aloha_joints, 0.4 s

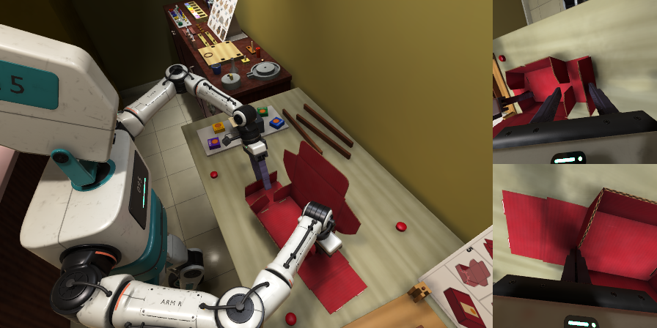R joints 85 23 -96 67 86 -71 22, 609 -137 17, 16 7 -98, -38 92 1, 2. L joints 101 46 -108 101 108 -58 60, 489 128 90, 9 -40 -91, -19 89 -41, 70. Torso joints 370. Base. Camera 382 -484 874, 6 67 -74, 97 -21 -11
[1.756, 0.811, -1.881, 1.758, 1.876, -1.005, 1.047, 0.54, 1.484, 0.409, -1.676, 1.165, 1.493, -1.243, 0.383, 0.01, 0.370, 0.000, 0.000, 0.000]

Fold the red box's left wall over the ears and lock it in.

[1.745, 0.518, -1.863, 1.494, 1.928, -1.149, 0.898, 0.54, 1.460, 0.396, -1.687, 1.143, 1.486, -1.222, 0.376, 0.00, 0.369, 0.000, 0.000, 0.000]
